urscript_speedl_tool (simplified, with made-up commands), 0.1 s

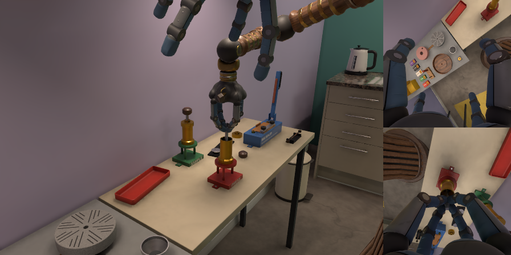R 125 400 1036, 0 100 0, -45 0 89, 5, tips 0 -12 176, 13 0 176, 0 12 176, -12 0 176. L 28 41 536, -36 90 24, 54 -1 84, 195, tips 0 110 179, 110 0 179, 0 -110 179, -110 0 179. Base. Camera 627, -1 36 93, 100 1 0

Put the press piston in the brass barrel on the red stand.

right: speedl(in_tool([-0.004, 0.007, 0.027, 0.00, 0.00, 0.00]), a=5)
right: rq_move(255)
right: set_thumb([0.000, 0.000, 0.000])
right: set_index([0.000, 0.000, 0.000])
right: set_middle([0.000, 0.000, 0.000])
right: set_ring([0.000, 0.000, 0.000])
left: speedl(in_tool([0.000, 0.000, 0.000, 0.00, 0.00, 0.00]), a=5)
left: rq_move(0)
left: set_thumb([0.000, 0.000, 0.000])
left: set_index([0.000, 0.000, 0.000])
left: set_middle([0.000, 0.000, 0.000])
left: set_ring([0.000, 0.000, 0.000])
set_base([0.000, 0.000, 0.00])
